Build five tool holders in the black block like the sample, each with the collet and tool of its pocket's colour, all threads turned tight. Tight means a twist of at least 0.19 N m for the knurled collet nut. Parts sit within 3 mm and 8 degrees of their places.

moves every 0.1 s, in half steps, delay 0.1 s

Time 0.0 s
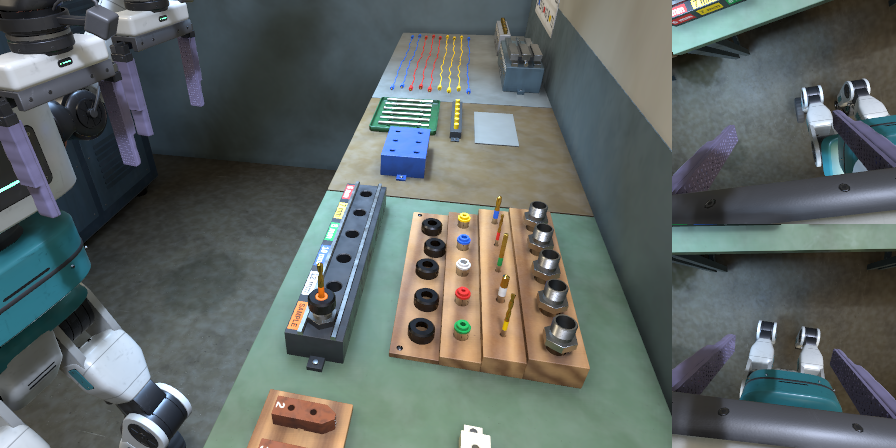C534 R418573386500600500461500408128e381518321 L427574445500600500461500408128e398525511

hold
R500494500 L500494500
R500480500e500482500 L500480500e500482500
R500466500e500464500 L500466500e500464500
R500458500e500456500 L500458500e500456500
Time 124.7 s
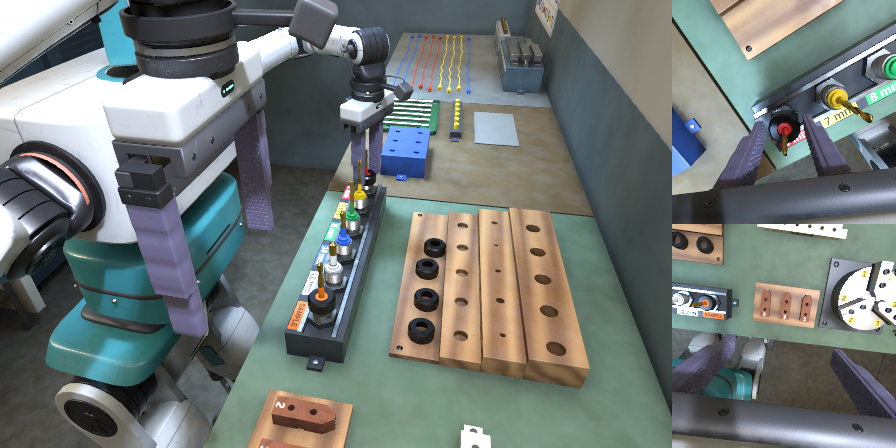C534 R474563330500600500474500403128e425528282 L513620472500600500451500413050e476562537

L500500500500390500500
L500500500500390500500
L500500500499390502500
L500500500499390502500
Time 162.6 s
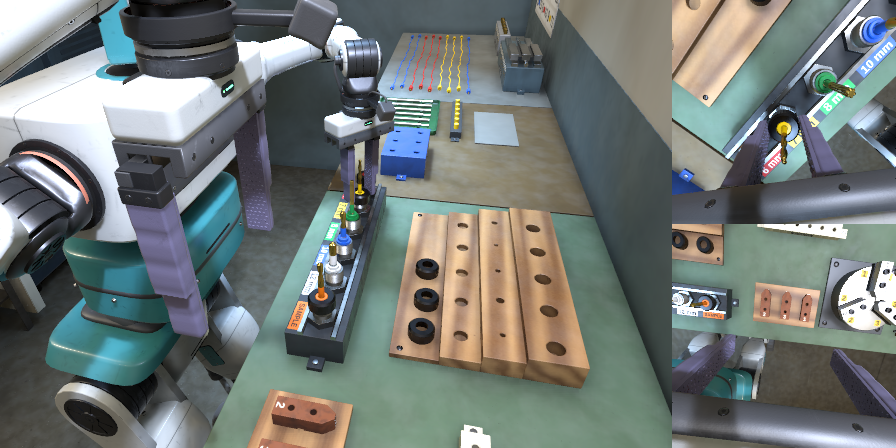C534 R474563330500600500474500403128e426528282 L508620454500600500416500446041e493562527

hold
L500500500500500500500
hold
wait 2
L500500500500456500500
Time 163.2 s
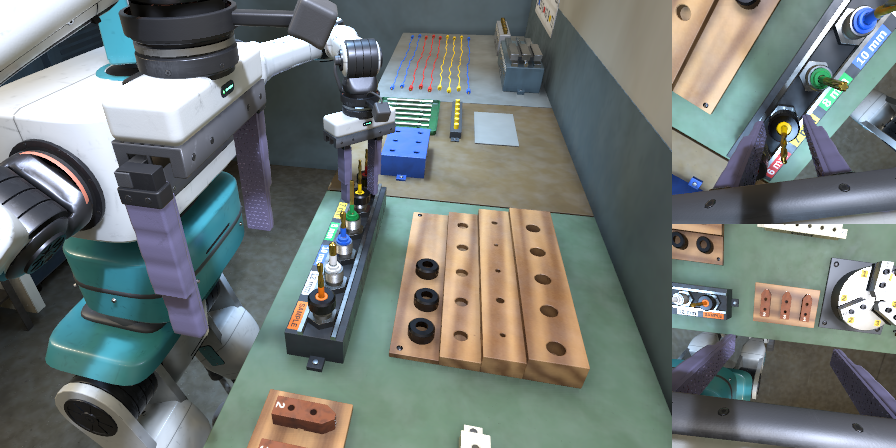C534 R474563330500600500474500403128e426528282 L508620454500600500414500449050e493562527

L500500500500412500500
L501500498500396500500
L500500500500394500500
L500500500500394500500
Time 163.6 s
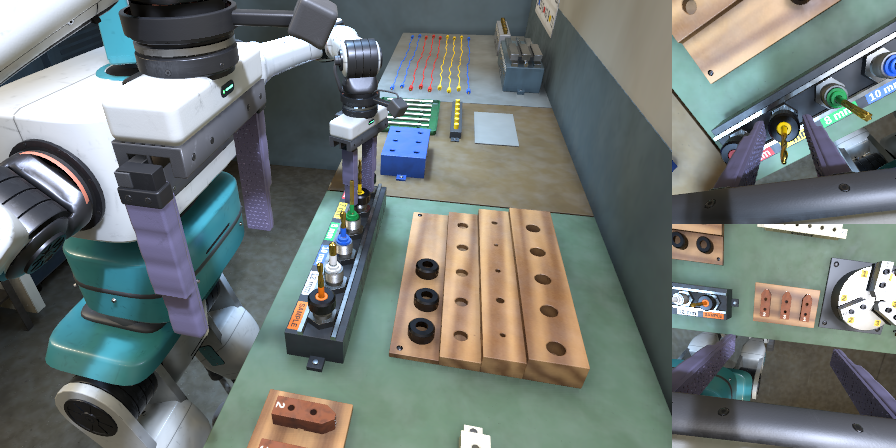C534 R474563330500600500474500403128e426528282 L508620453500600500459500409050e493562526

L500500500500394500500e498494503
L500500500500396500500
L500500500500396500500
L500500500497394501500
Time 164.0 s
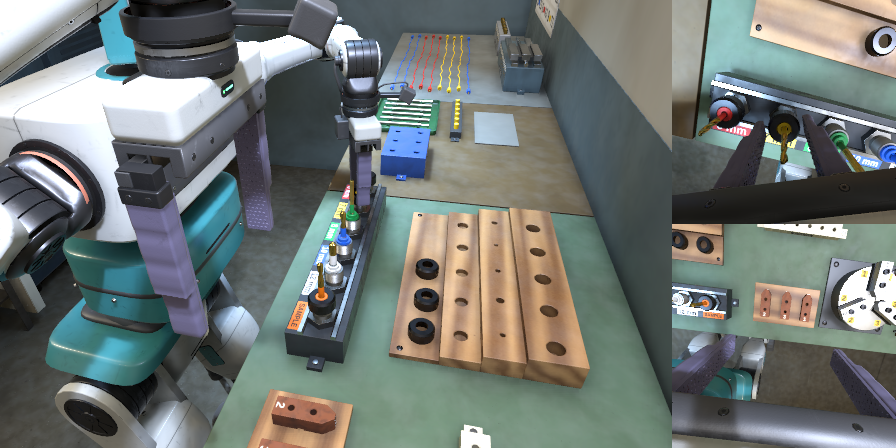C534 R474563330500600500474500403128e426528282 L508620454500600501527500404050e493561526

L500500500498394499500
L500500500500394500500e499496502
L501500498500394500500
L500500500500394500500
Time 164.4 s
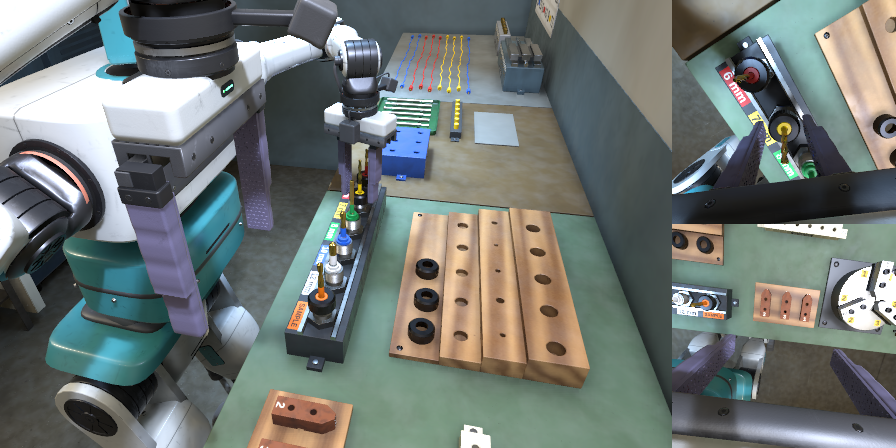C534 R474563330500600500474500403128e426528282 L508620454500600500588500452050e493561527

L499500502500396500500
L500500500498396499500e496494502
L500500500498394499500
L500500500500394500500
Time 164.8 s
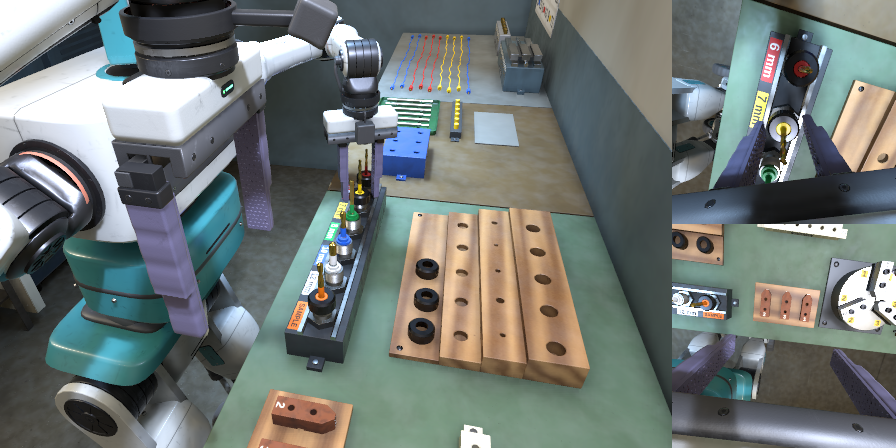C534 R474563330500600500474500403128e426528282 L508620454500600500596500528050e493561527

L500500500499394502500
L500500500500394500500
L500500500500396500500e499494502
L500500500500396500500
